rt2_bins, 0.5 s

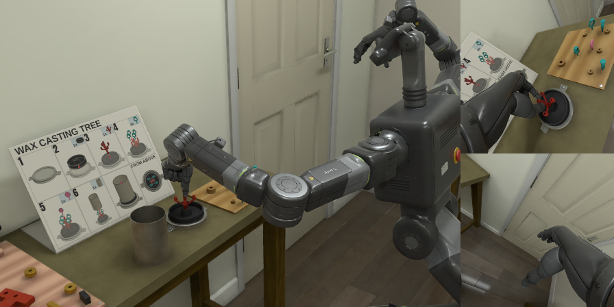R 345 -366 281, 0 0 -100, 100 0 0, 96, tips 15 -12 123, 21 106 124, 4 106 125, -13 107 122, -28 104 102. L 498 484 88, 3 0 -100, -81 59 -2, 1, tips 15 -35 125, 16 -58 126, 7 -44 67, -10 -41 59, -22 -41 54. Base. Camera -438 1416 787, 58 -70 -41, -78 -62 -4

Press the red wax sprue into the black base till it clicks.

0 128 128 128 128 128 128 0 128 128 128 128 128 128 128 128 128 128 128 128 128 128 128 127 128 138 130 132 128 229 128 133 128 127 123 128 128 128 130 128 129 132 128 129 131 128 128 128
